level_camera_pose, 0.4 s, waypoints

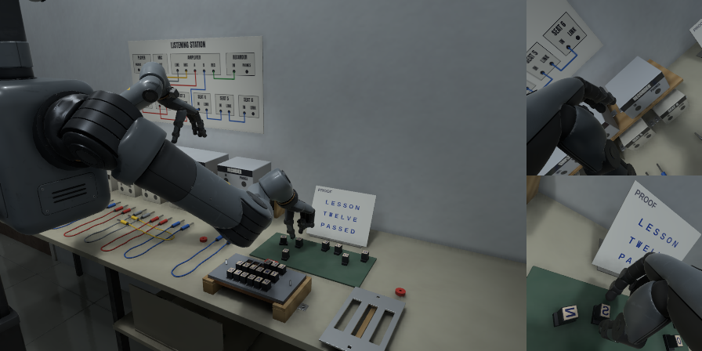R 102 547 1084, 0 100 0, 79 0 62, 14, tips 16 25 124, 25 67 125, 6 44 75, -13 40 66. L -248 261 1217, 0 100 0, -61 0 -79, 96, tips 17 13 122, 29 -106 123, 6 -107 125, -18 -107 121. Base. Camera 607, 0 31 95, 100 1 0
R526637521500600500579500562014t500500500i500500500m500500500r500500500 L438565554500600500439500421096t500500500i500500500m500500500r500500500 B500500500

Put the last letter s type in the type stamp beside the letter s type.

R528643521500600500580500561014i500499500r500500499
